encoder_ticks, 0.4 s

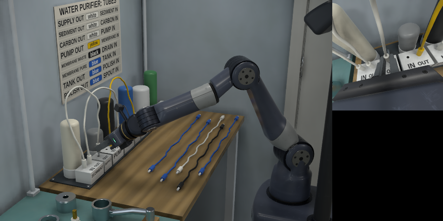R joints -32 40 70 -55 32 70, 682 274 889, 82 0 -57, 0 -100 1, 13. Torso joints 300. Base. Camera -53 1498 1526, 35 -87 -34, -93 -37 0
1683,2498,2841,1423,2417,2841,13,300,0,0,2048

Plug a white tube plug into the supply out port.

1684,2506,2845,1405,2409,2861,0,300,0,0,2048
